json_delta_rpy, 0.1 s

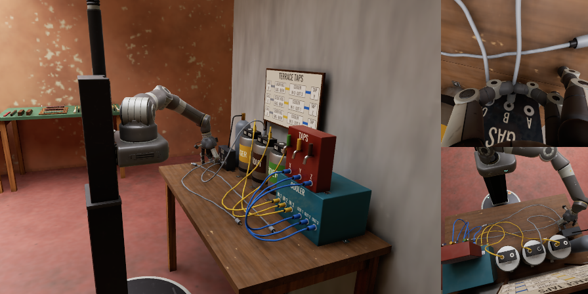R 597 492 40, 20 -12 -97, -8 99 -14, 0, tips 0 -13 158, 30 94 176, 0 6 159, -30 94 177. Base. Camera -151 -1258 696, 40 87 -28, 91 -41 2

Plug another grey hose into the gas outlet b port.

{"arm": {"position": {"x": -4.8, "y": -0.2, "z": -0.1}}}
